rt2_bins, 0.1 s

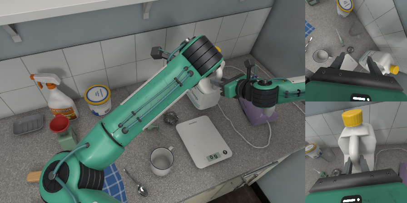R 694 -139 1134, 88 16 -46, 18 -98 0, 24. L 642 87 1252, 50 -3 -87, 56 -75 35, 72. Camera 251 330 1717, 57 -25 -78, -37 -93 3

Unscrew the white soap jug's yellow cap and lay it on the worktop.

0 112 133 128 128 128 128 255 127 111 135 139 140 105 89
